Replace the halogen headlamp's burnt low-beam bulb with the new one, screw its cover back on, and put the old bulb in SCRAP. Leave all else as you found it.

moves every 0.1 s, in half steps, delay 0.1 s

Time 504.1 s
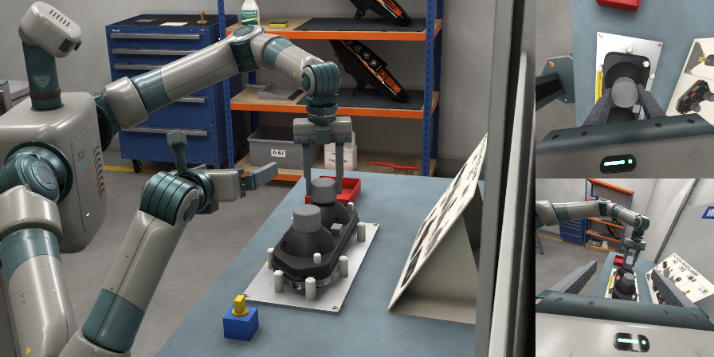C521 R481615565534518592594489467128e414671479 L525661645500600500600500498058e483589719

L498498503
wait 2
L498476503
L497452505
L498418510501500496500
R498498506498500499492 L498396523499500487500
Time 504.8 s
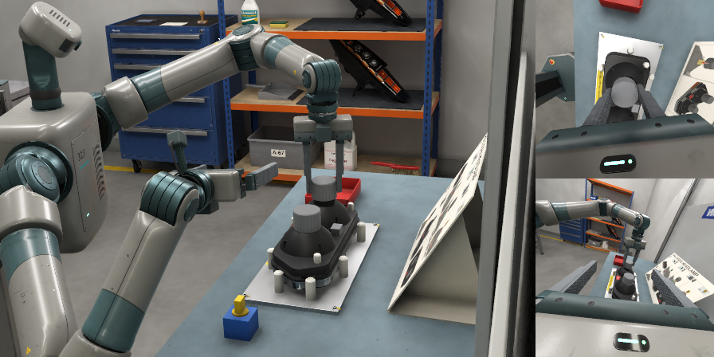C521 R481616565534518592594490467128e414671479 L525659645500600500600500499058e482587719

R508506520490504500500 L501392562499504470500
R520516541477506501472 L500398600501508454500
R538530568460512501500e577442505 L501410628500510444500
R550538589448516500460e634444543 L501418635503512441500
R562546603438522501469e677446578 L502422633503510443500
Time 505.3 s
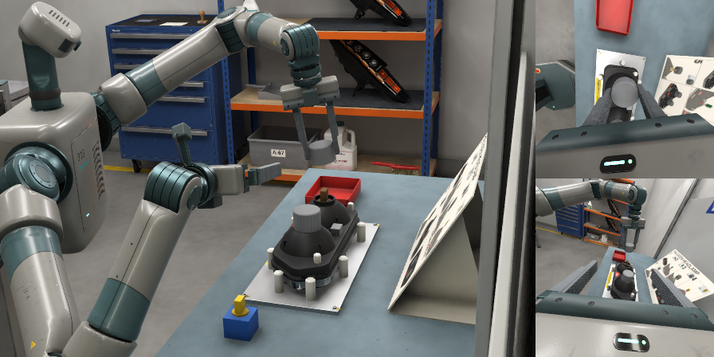C521 R485619571537530588593486466095e423664479 L525638660525597500597475495058e468577739

R572548609431524500500e697426599 L500424632505506447500
R576548615427528500479e700398619 L498422635503498453500
R579548621422530496500 L493420642502488460500
R579548627421530498486 L487416650500482468500e402518597
R580548630422526504500 L486416656502478477500e408516582
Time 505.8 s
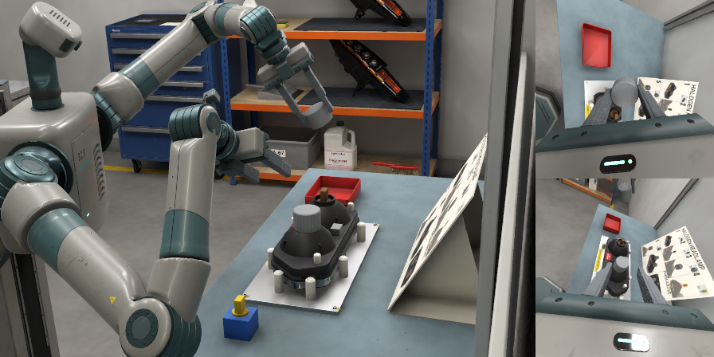C521 R499629593549565559587469462046e461646503 L525623686555583502583445494058e448578763

R578548633429522514492e637370694 L484416658506476485500e416514568
R574550635437516527500e603354680 L484418658511480491500e428514554
R568550633447512536500e573342664 L483420652515484496500e437512544
R559548625458508546500e549344649 L483426639517488497500e446512535
R552544617469506551500e530360648 L483432625516490499500e455510529
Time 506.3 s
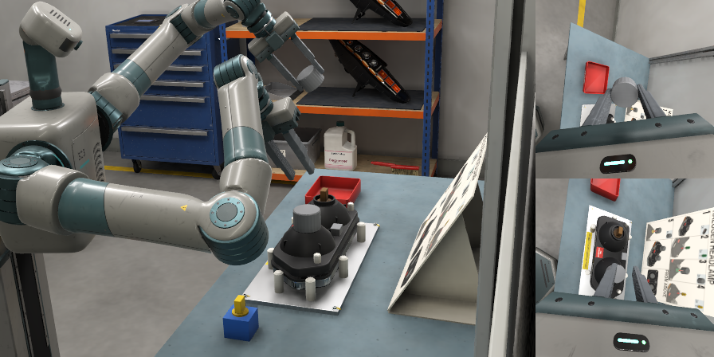C521 R513639618544587522587464467037e480624531 L523609715562578512578438501058e435581773

R546540605478504553500e517382646 L486446600514492498500e466508520
R541536598483504552500e509410653 L490458574511494498500
R538534588487504547500e504446657 L492468553508494499500
R529542570490504535500 L494478533
R518548547494502523500
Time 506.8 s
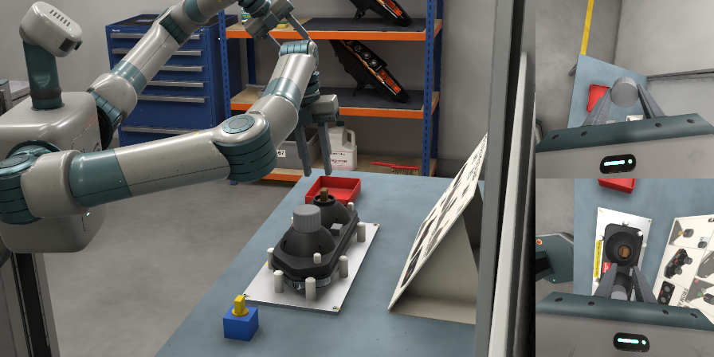C521 R523648641507600502595493469037e484601567 L520598735562576522578437500058e427582778

R507542525
hold
R498510503502500501500 L496496495501500498500
hold
hold
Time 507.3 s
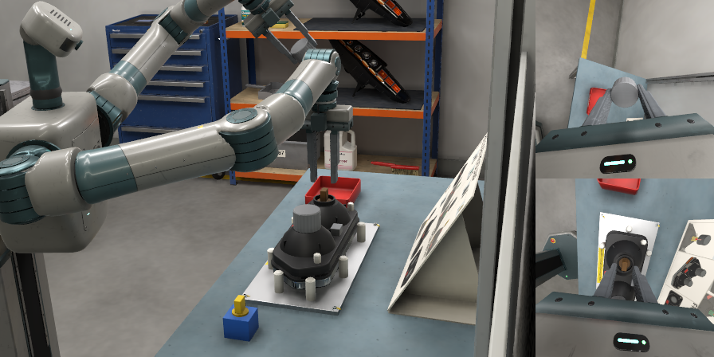C521 R525654645500600500595500468037e484603572 L520597737562575523577437500058e427582778

hold
hold
hold
R498496496 L496496495
R496496495 L497496493
L497496493
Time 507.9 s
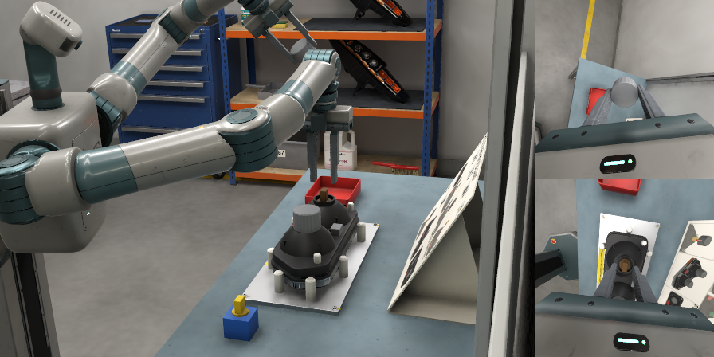C521 R525654645500600500595500468037e484604572 L520598737562575523577436500058e427582778

R495496497
hold
hold
hold
R497508498
R498518496
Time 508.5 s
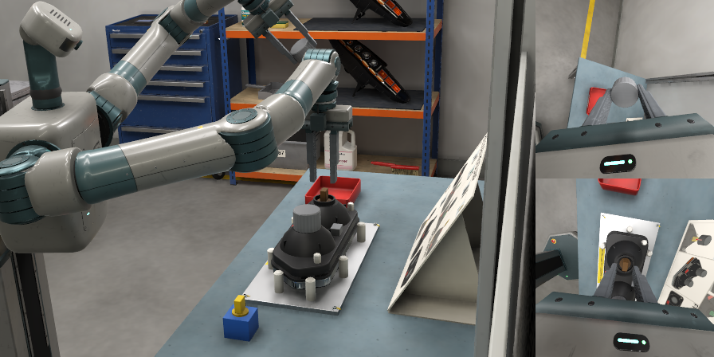C521 R525654645500600500595500468037e484603572 L520597736562575523577436500058e427582778

R498534496
R498542496
R498542496
R497536498
R497524498
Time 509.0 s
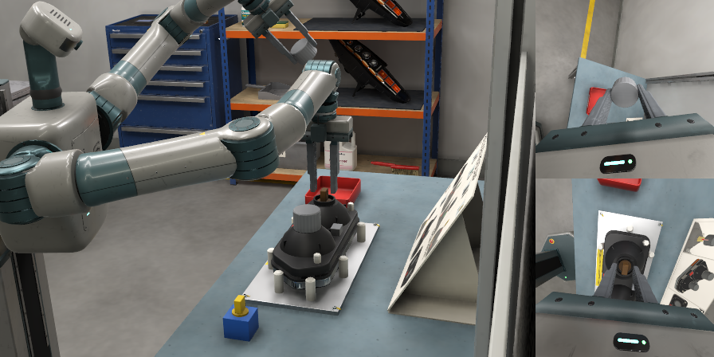C521 R525661645500600500595500468037e485607571 L520597736562575523577437500058e427582778

hold
hold
hold
R497498498500500500464
hold
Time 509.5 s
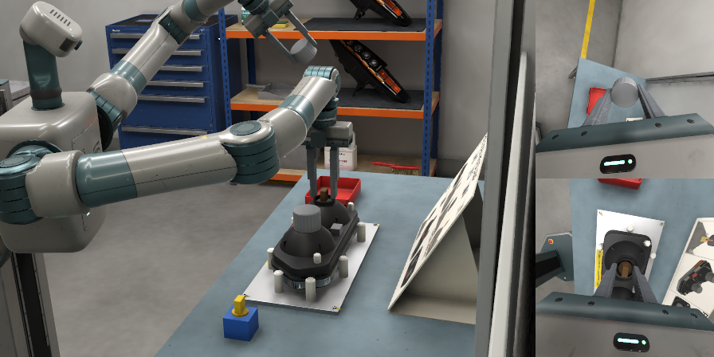C521 R525663645500600500595500468037e485609570 L520597736562575523577436500058e427582778

hold
R497498498
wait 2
R497496498500454500500
R497496498500408500500
R497496498500368500500
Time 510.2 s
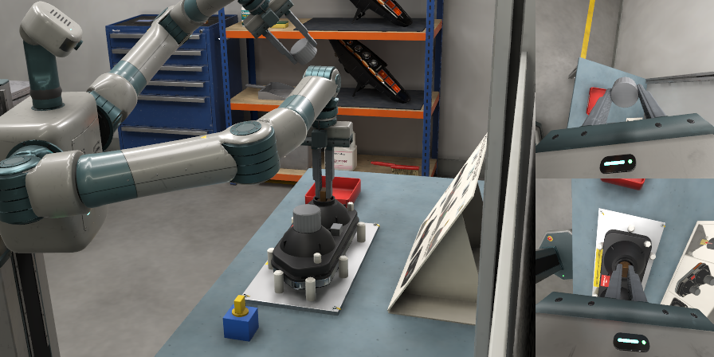C521 R525663645500600500599500485013e485609570 L520597736562575523577436500058e427582778

R497496498500352500500
R497496498500348500500
R497496498500346500500
R497494498500346500500
R497494498500354500500
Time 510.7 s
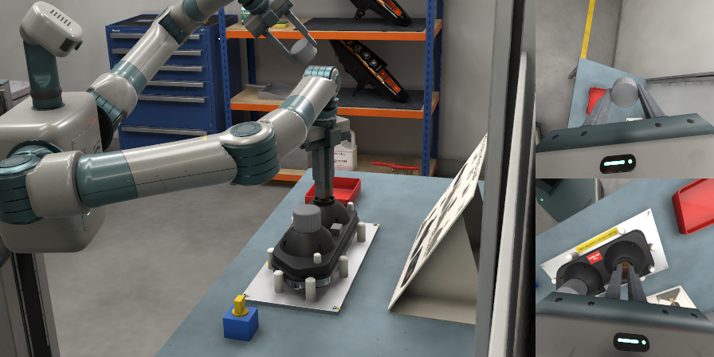C521 R525663645500600500564500576013e485609570 L520597736562575523577436500058e427582778

R497494498500394500500
R497492498500438500500
R497490498
R498488499
hold
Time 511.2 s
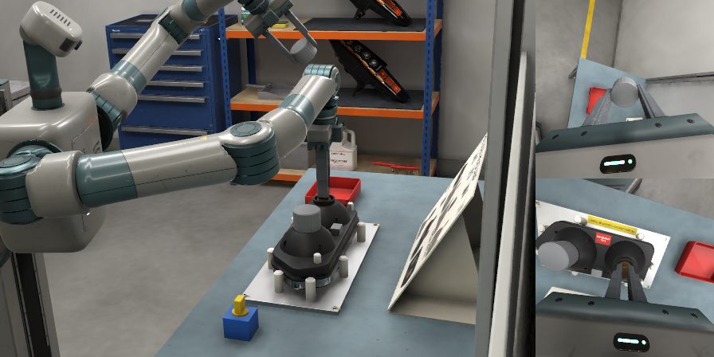C521 R525662645500600500523500597013e485609570 L520597736562575523577436500058e427582778

hold
R497496498
hold
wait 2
R497476498
R498450499
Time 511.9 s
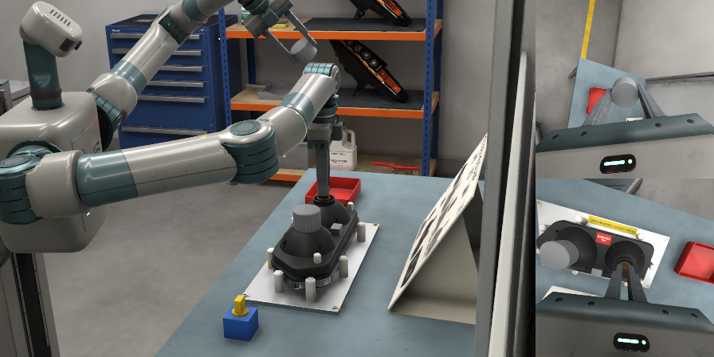C521 R525661645500600500523500597013e485608571 L520597736562575523577436500058e427582778

R499416504502504497500e490436515
R500398517507514490500e487422515
R508426552522538476500e490442498
R516468589539562462500e497482483
R522506615557580454500e507530476
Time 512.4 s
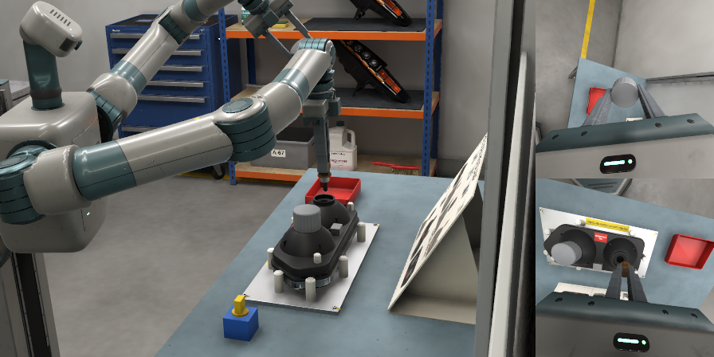C521 R526647649507600505533493594013e483598571 L520597736562575523577436500058e427582778

R523520627568586455500e513562482
R522524635580590463500
R519528643587590473500
R516532655593592490500
R514536664596594506500
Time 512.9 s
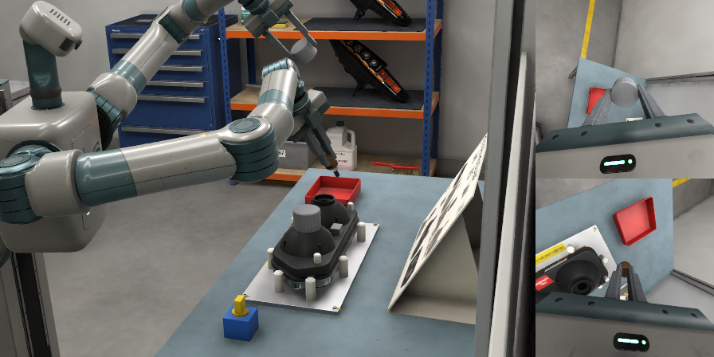C521 R531653678546581535572443538013e485611571 L520597736562575523577437500058e427582778

R513544666595590525500e494614603
R511552662592586536500
R508568638578572538500
R504586608563556532500
R503598573544538524500
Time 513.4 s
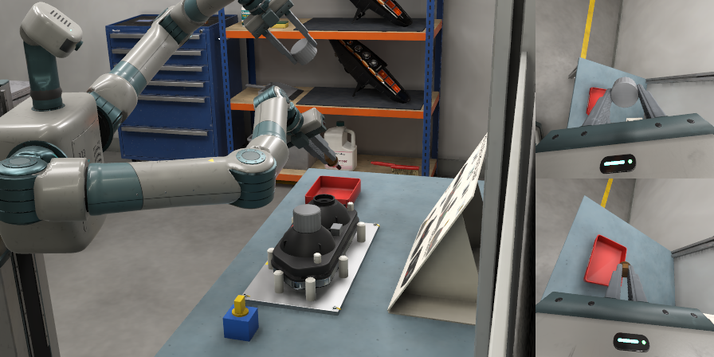C521 R533664707554568549584460464013e482633591 L520597736562575523577436500058e427582777

R502604543528524515500 L496496495
R499598522
R497586508
R496562502
hold
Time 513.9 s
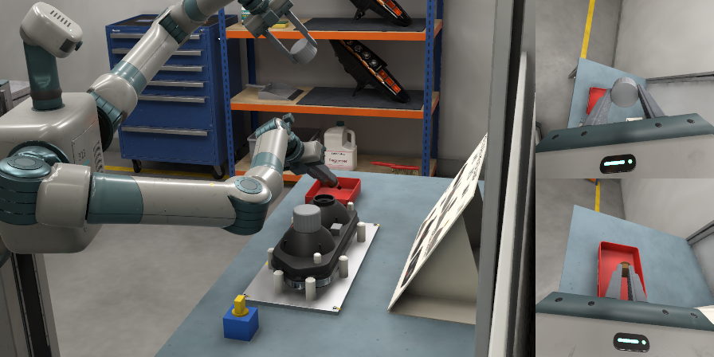C521 R534683713555566551582470451013e479648596 L520597736562575523577437500058e427582777

hold
hold
hold
hold
R497498498500500500523
hold
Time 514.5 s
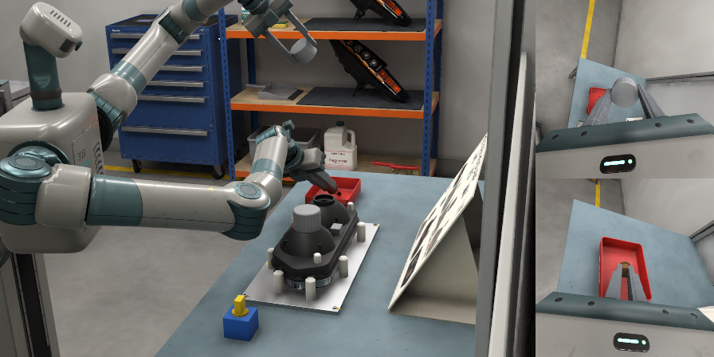C521 R534685713555566551582470451018e478649596 L520597736562575523577436500058e427582777

hold
hold
hold
hold
hold
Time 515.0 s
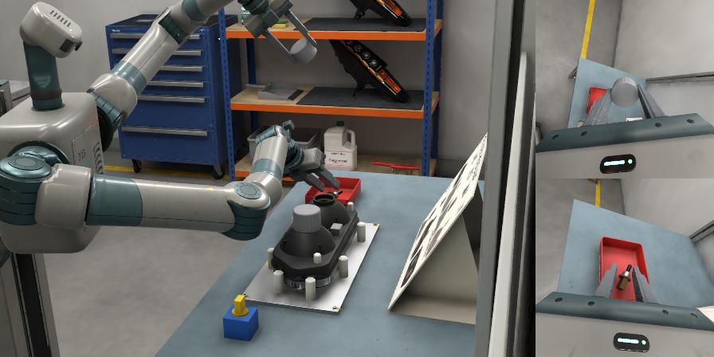C521 R534685713555566551582471451036e478649596 L520597736562575523577436500058e427582777

R498474499
R498448496
R495412489
R490386476498500499500
R481376450496502499500
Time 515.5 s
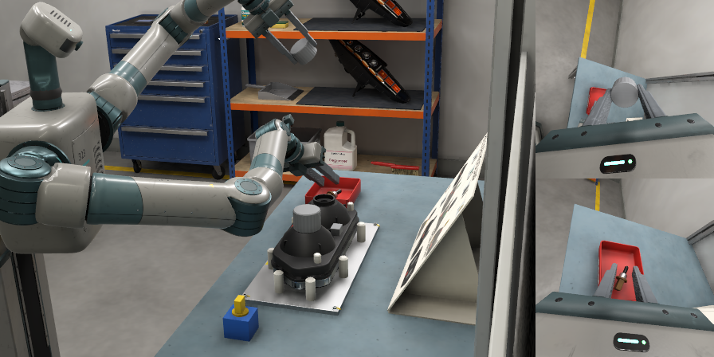C521 R534677712555566551582470451036e480643595 L520597736562575523577436500058e427582777

R474378423493502500504
R463400389487504501500
R455422363484504501497
R448450341483504500500
R444466329480504501500
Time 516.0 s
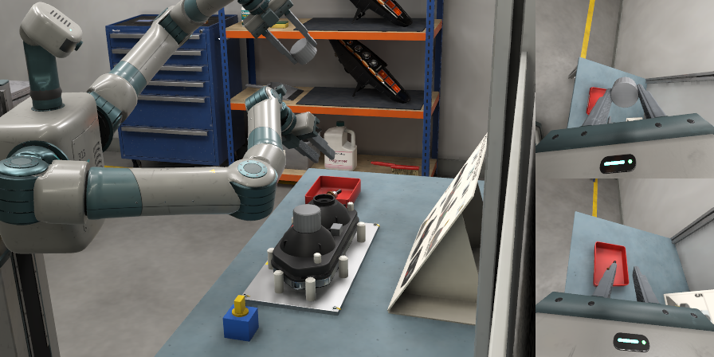C521 R528656695556569546581467451037e485631579 L520597736562575523577436500058e427582777

R442478322480504501500
R440484321479504502500
R440486321479504502500
R440486321479504502505
R441486319479504502500
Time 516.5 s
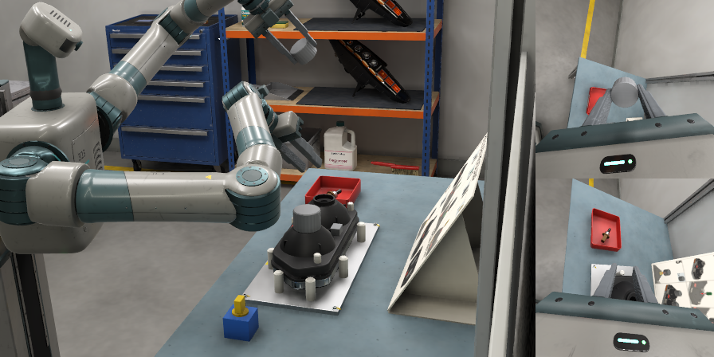C521 R518652664557573537580461453037e485627558 L520597736562575523577436500058e427582777

R440486318479504502500
R440486318479504502500
R440484318479504502500
R440486318478504504500
R440486318477504506503e437462363
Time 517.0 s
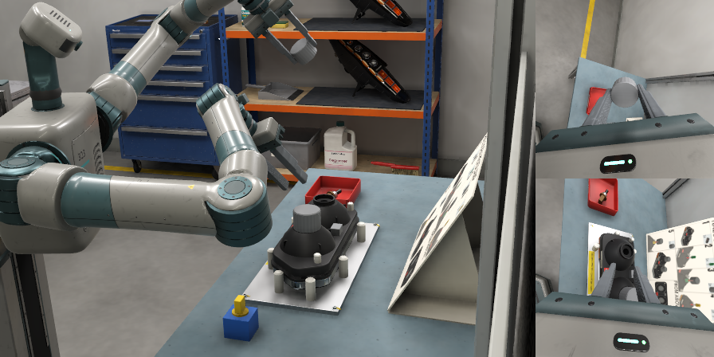C521 R506649626558578525579455458042e478621526 L520597736562575523577436500058e427582777

R437488319478504511500e419434355
R434488319479504519496e405434353
R431490320480502532500
R427490322481500545500
R425496322480498559500e394472386
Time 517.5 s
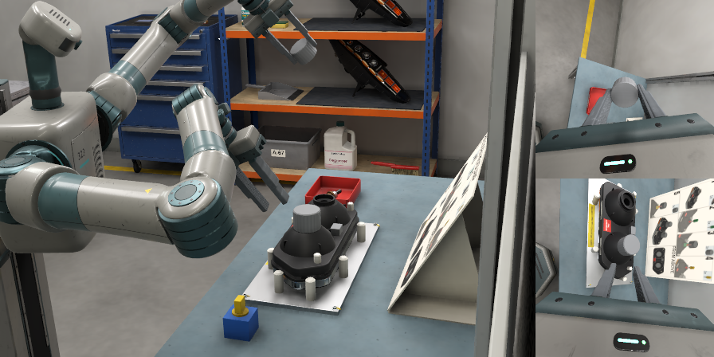C521 R494647591550586512583458463041e460611498 L520597736562575523577436500058e427582778

R424504327482498568500e397472400
R427530343484498567500e412492421
R435558366489500561500e424506437
R451590402491500547500e446522455
R467608433493500531500e461536465
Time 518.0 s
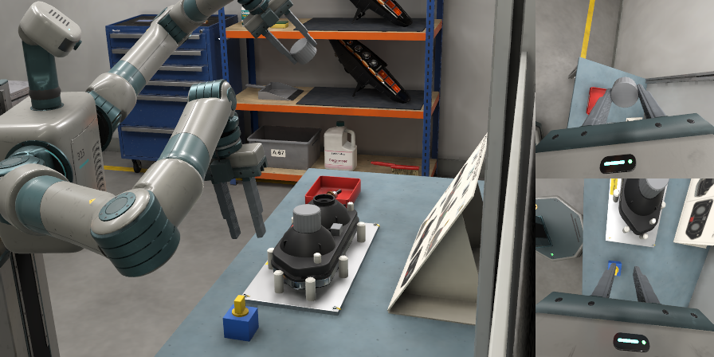C521 R481652560511599503594490467041e443609482 L520597736562575523577436500058e427582778

R479604463496500517500e479544481
R488588482497500508500e489542488
R493558493
hold
hold
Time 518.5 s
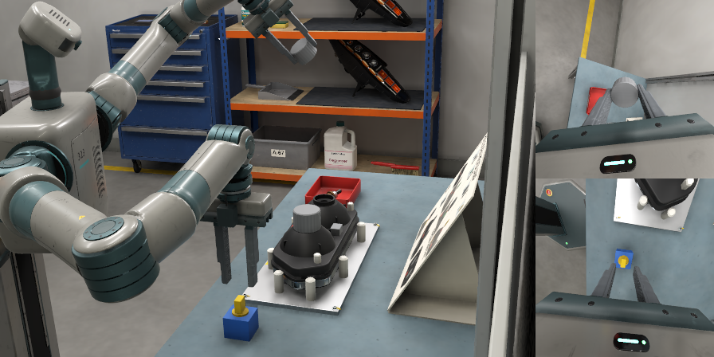C521 R478669554500600500594500467041e440616479 L520597736562575523577436500058e427582778

hold
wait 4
R499500502
hold
hold
R500498500
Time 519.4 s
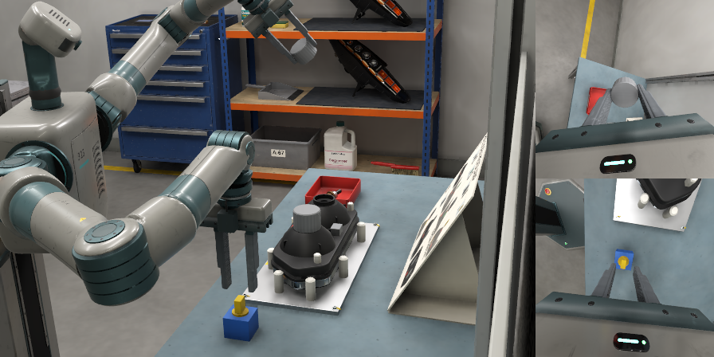C521 R478670554500600500594500467041e440616479 L520597736562575523577436500058e427582778

hold
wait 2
R497510500500500500503
R494522501500500500496
R493540503
R493548503
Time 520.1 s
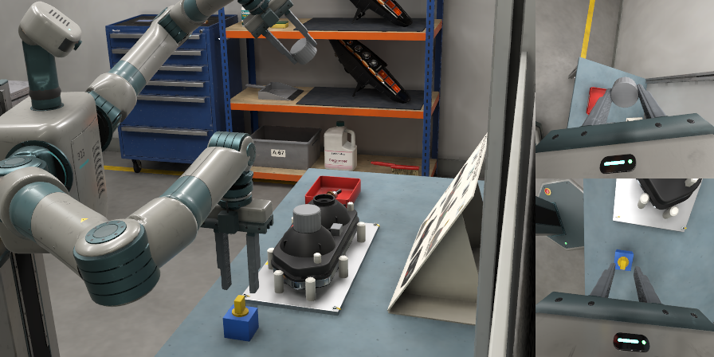C521 R478672554500600500594500467037e440618479 L520597736562575523577436500058e427582778

R493550503
R493542503
R494528501
R496514502501500498503
hold
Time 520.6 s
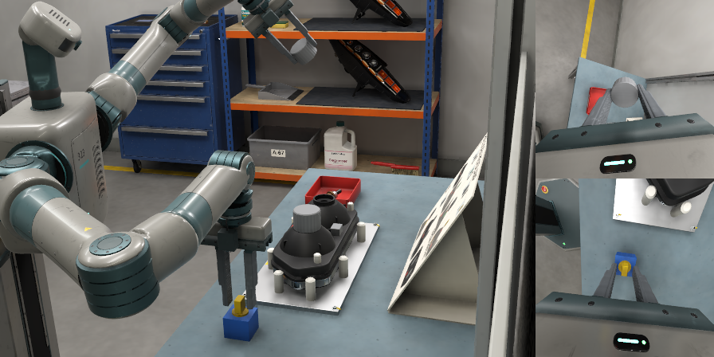C521 R478681555500600500594500467037e440622479 L520597736562575523577437500058e427582778

R497500500500500500496
hold
R498498499500500500460
hold
hold
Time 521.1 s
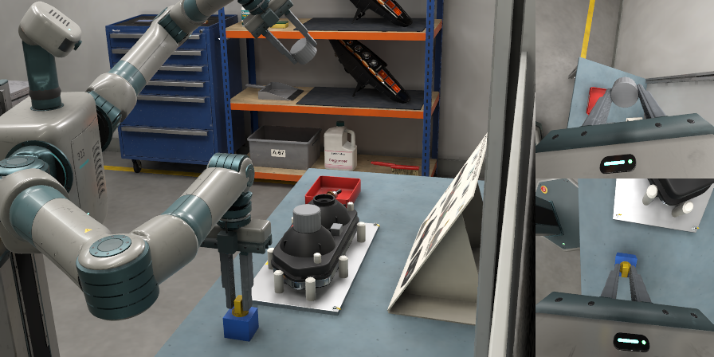C521 R478681555500600500594500467013e440622479 L520597736562575523577436500058e427582778

hold
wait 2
R498476499
R498452499
R499416502
R502390504501498498500e509444509
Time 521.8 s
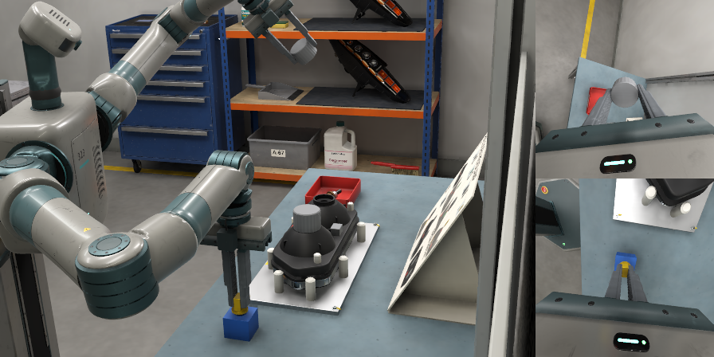C521 R478677555500600500594500467013e440619479 L520597736562575523577436500058e427582778

R506370512501494496500e514430515
R514362525501486488500
R529366550502476477500
R546378574502462462500
R566402605499450446500
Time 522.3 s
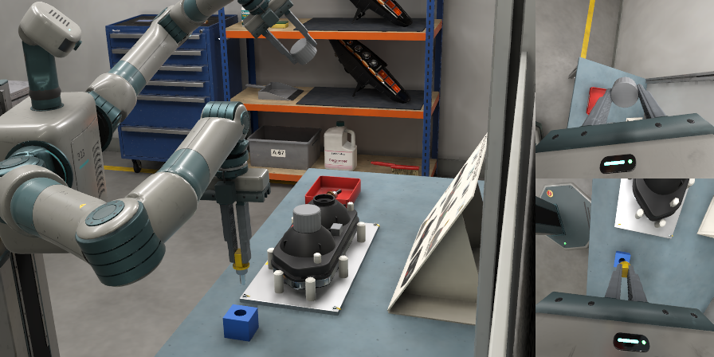C521 R480655558506600501596495473013e443608482 L520597736562575523577436500058e427582778

R583424629497438434500e566464566
R592444648492432428500e575472577
R595454657486428429500
R593460660482428439500
R589464663479428453500
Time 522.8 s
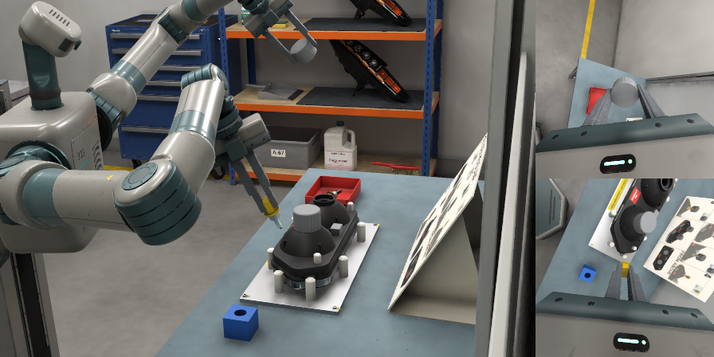C521 R498639585547588509586452517013e459599500 L520597736562575523577437500058e427582778

R583470661473430479500
R578476657467430501500
R569480649462432522500
R563482637459436537500
R552486624462440544500
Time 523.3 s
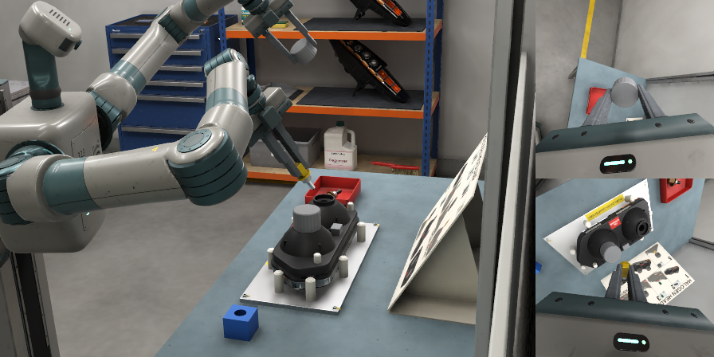C521 R513634616546588515564456563013e475594528 L520597736562575523577436500058e427582778

R544492612465444546500
R537498600471448545500
R533518589476452544500
R528546578481456541500e513506658
R522570559488466531500e510518622
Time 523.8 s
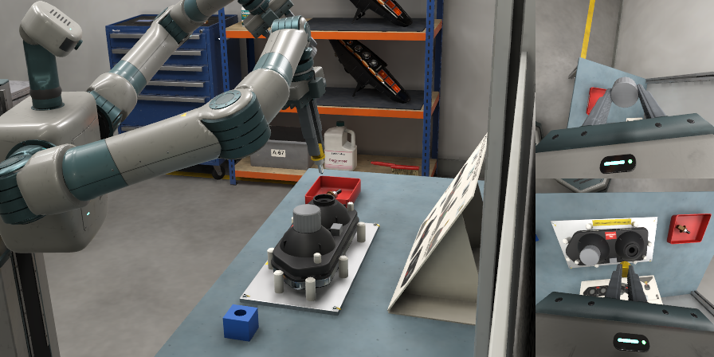C521 R522634638512599504544491589013e481591563 L520597736562575523577436500058e427582778

R515584538492478519500e508528576
R507582517496488509500
R502576504
R500556500
hold
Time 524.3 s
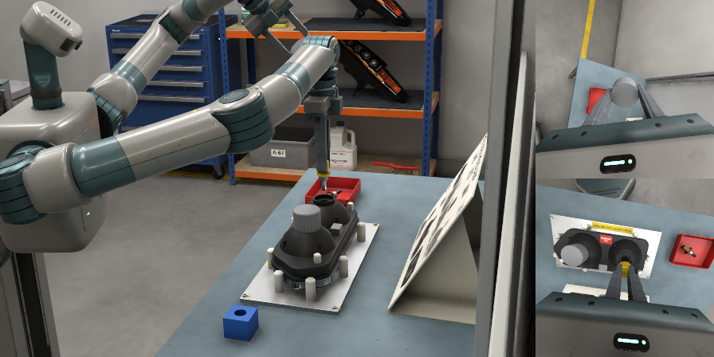C521 R525649645500600500532500595013e483596572 L520597736562575523577436500058e427582777

hold
hold
hold
hold
hold
R497498498
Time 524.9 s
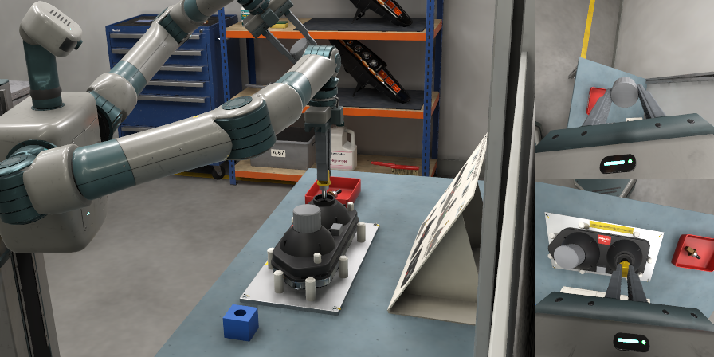C521 R525652645500600500532500595013e483597572 L520597736562575523577436500058e427582778

R497504498
R497518498
R497534498
R497540498
R497538498
R497530498
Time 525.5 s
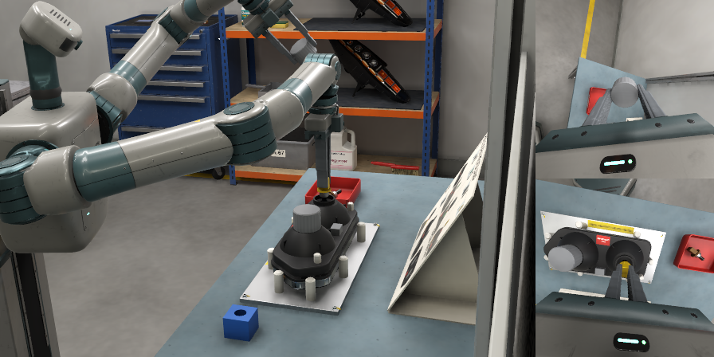C521 R525658645500600500532500595013e484601571 L520597736562575523577437500058e427582778

R497524498
R497520498
R497518498
R497514498
R497512498
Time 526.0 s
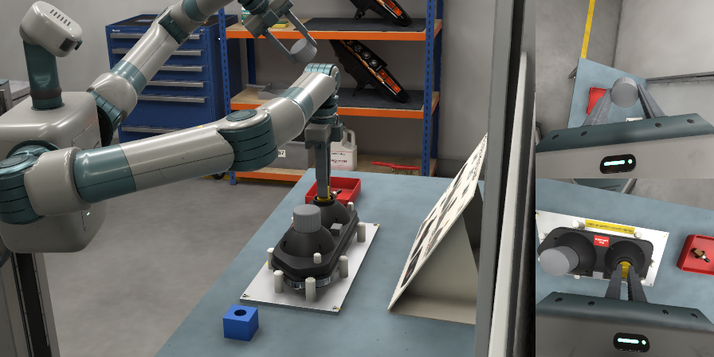C521 R525662645500600500532500595013e484603570 L520597736562575523577436500058e427582778

hold
hold
R497500498
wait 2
R497500498500546500500
R497502498500592500500
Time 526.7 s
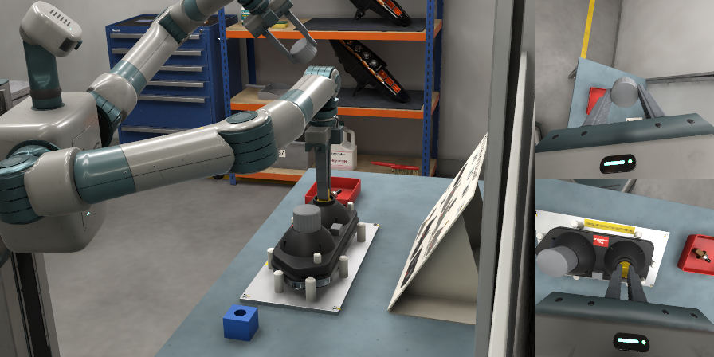C521 R525663645500600500536500593013e484604570 L520597736562575523577436500058e427582778

R497502498500630500500
R497502498500644500500
R497502498500650500500
R497502498500646500500
R497502498500624500500
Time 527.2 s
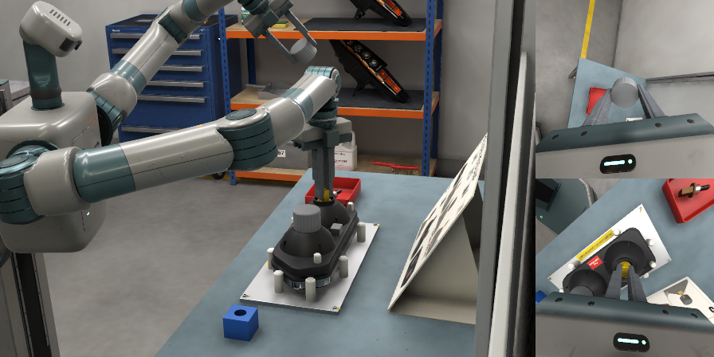C521 R525663645500600500593500537013e484603570 L520597736562575523577436500058e427582778

R497502498500596500500
R497500498500568500500
R497500498500548500500
R497500498500534500500
R497500498500526500500
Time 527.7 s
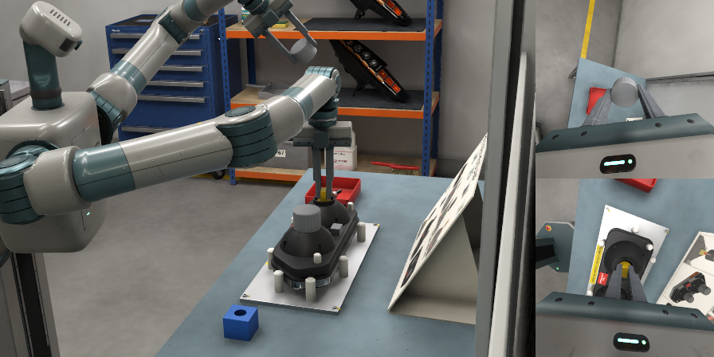C521 R525664645500600500598500480013e484601570 L520597736562575523577437500058e427582778

R497500498500524500500
R497500498500522500500
R497500498500522500500
R497500498500520500500
R497500498500520500500
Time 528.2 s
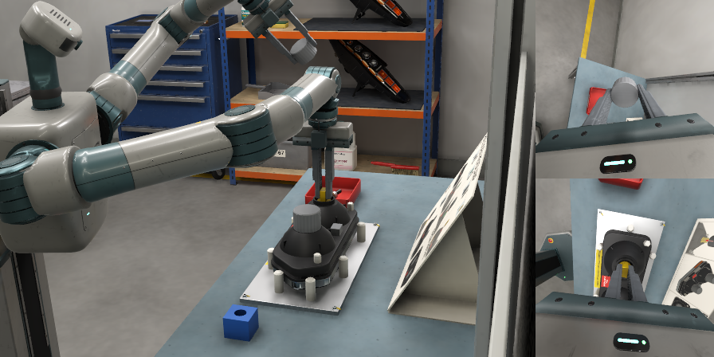C521 R525664645500600500594500467013e484601570 L520597736562575523577436500058e427582778

R497500498500520500500
R497498498500498500500
hold
hold
hold
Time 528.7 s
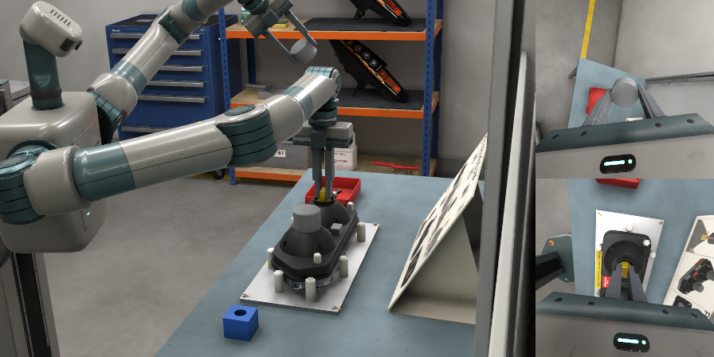C521 R525664645500600500594500467013e484601570 L520597736562575523577436500058e427582778

hold
R497496498
R497494498
hold
R497492498
hold
hold
R497498498
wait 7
R497498498500500500523 L499508477497502500500
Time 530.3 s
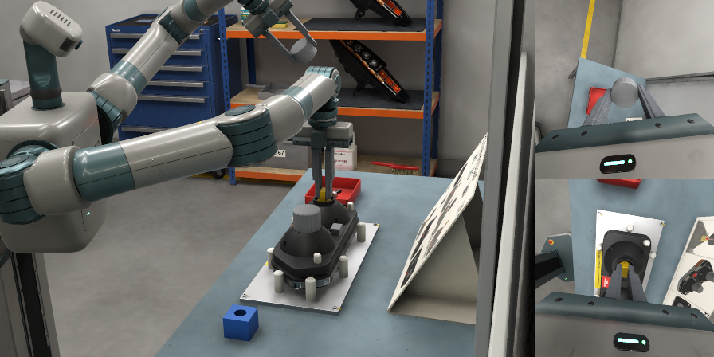C521 R525664645500600500595500467013e484601570 L520597736562575523577436500058e427582778

R497494498 L501520454494504501500
R497476498 L507538414492506501500
R496454495502500497500 L510554382489508502500
R488432479506494485500 L511568356483510503500e555486463
R476420461512486469500 L511574346483512503500e560486459
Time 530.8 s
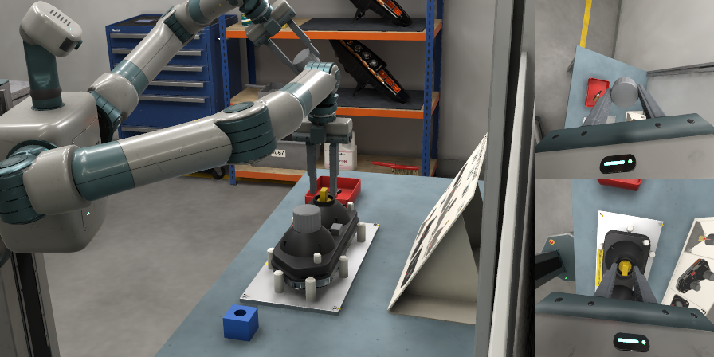C521 R524658644502600501595499468036e483598568 L522605721562577517578437501058e433580774

R464428443515478454500 L508568354485516504500e559488458
R454442433517474444500 L506562367489518505500e559492458
R449458427517472441500 L505556381493518507500e558494455
R437460416514468439500 L507562375495520514500e571490440
R424456403507464439500 L506570363498520523500e586486419
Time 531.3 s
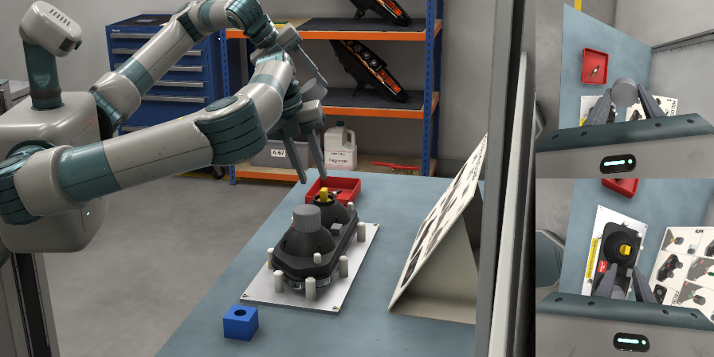C521 R517647632536592514593467482036e477590539 L524618695560580505580441496058e445578765

R413452387498462444500 L504578349497516535500e604484394
R406454380489464453500 L501582342498510545500e613486371
R404456379480466466500 L498586340495500555500e618494353
R407460386473468476500 L494586342494492564500
R421468403473474486500 L492586348496490568500
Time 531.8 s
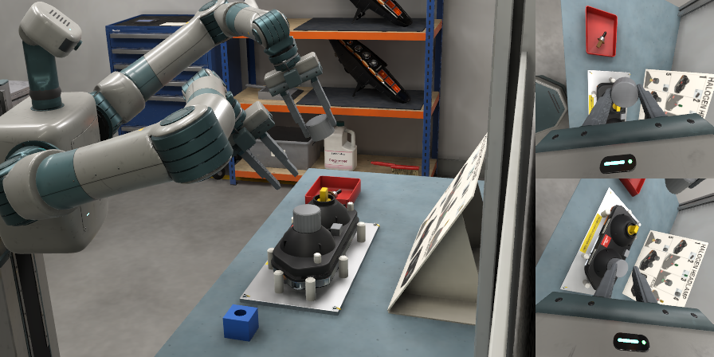C521 R500638609559578521579439506036e462584511 L525635664532595500595468493058e466575741

R440476426477482491500 L492586358498494565500
R462486454485490497500 L493588392500498549500
L494588432499500529500
R490496493494498501500 L496580470
L496570492499500504500
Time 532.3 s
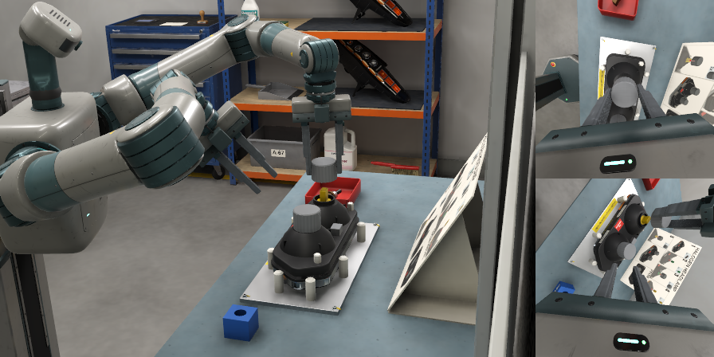C521 R492636599561577518575437519036e455582503 L525651645501600500600499496058e480582719

L497548500
R497498500
hold
hold
L497498500
